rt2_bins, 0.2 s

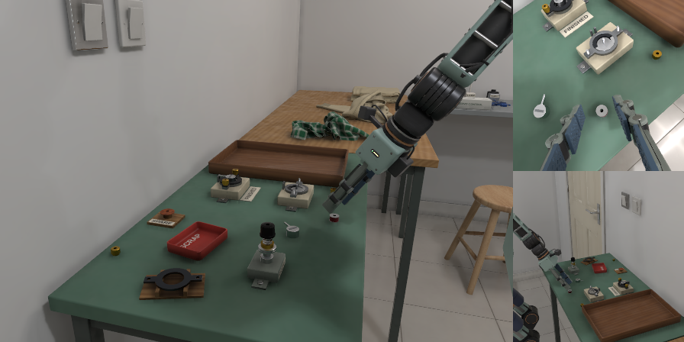R 376 -246 55, 54 -14 -83, -27 -96 -1, 48. Camera 208 522 388, 40 -85 -34, -90 -43 1

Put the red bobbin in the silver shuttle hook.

0 127 129 127 128 128 129 166
